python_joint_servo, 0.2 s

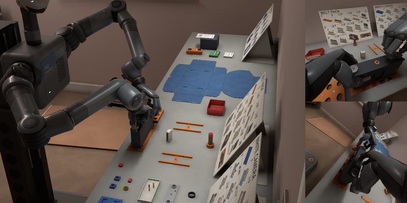R joints 49 62 -43 115 99 -69 -33, 513 -100 938, 0 -1 -100, 4 100 -1, 18, tips 17 23 108, 26 70 109, 6 44 74, -13 40 66. L joints 101 71 -110 117 -125 25 -77, 516 49 918, -1 -50 -86, -100 3 0, 34, tips 16 -19 124, 26 -70 125, 6 -70 124, -14 -43 56. Torso joints 614. Base. Camera 929 -1412 1789, -23 85 -47, 97 24 -3
right.servo_j([0.858, 1.081, -0.749, 2.000, 1.724, -1.203, -0.580])
right.gripper.move(0.018)
right.move_thumb(0.017, 0.023, 0.108)
right.move_index(0.026, 0.070, 0.109)
right.move_middle(0.006, 0.044, 0.074)
right.move_ring(-0.013, 0.040, 0.066)
left.servo_j([1.766, 1.237, -1.922, 2.049, -2.185, 0.434, -1.344])
left.gripper.move(0.034)
left.move_thumb(0.016, -0.019, 0.124)
left.move_index(0.026, -0.070, 0.125)
left.move_middle(0.006, -0.070, 0.124)
left.move_ring(-0.014, -0.043, 0.056)
torso.move(0.614)
base.move(0.000, 0.000, 0.000)

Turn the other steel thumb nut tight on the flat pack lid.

right.servo_j([0.954, 0.940, -0.760, 1.790, 1.901, -1.477, -1.032])
right.move_thumb(0.017, 0.022, 0.108)
right.move_middle(0.006, 0.044, 0.075)
left.servo_j([1.762, 1.234, -1.923, 2.046, -2.187, 0.432, -1.344])
left.gripper.move(0.019)
left.move_thumb(0.019, -0.052, 0.114)
left.move_index(0.025, -0.053, 0.120)
left.move_middle(0.006, -0.053, 0.118)
left.move_ring(-0.013, -0.043, 0.057)
